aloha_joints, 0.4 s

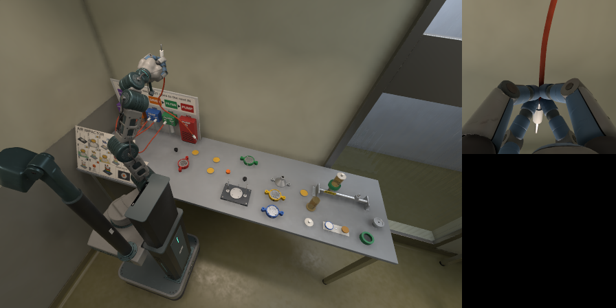R joints 116 2 -15 55 -49 45 -9, 7 -529 710, 8 -99 -11, 71 -2 70, 5, tips 0 -9 157, 12 0 156, 0 15 159, -13 0 159. Torso joints 593. Base. Camera -565 345 1183, 14 -65 -75, -96 -28 6
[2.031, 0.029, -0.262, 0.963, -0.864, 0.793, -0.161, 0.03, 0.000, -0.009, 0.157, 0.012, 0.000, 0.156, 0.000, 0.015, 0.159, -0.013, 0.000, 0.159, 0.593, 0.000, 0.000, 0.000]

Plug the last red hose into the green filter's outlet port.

[2.039, 0.024, -0.260, 0.961, -0.866, 0.791, -0.159, 0.00, 0.000, 0.015, 0.140, -0.021, 0.000, 0.132, 0.000, -0.025, 0.129, 0.025, 0.000, 0.129, 0.593, 0.056, 0.000, -0.005]
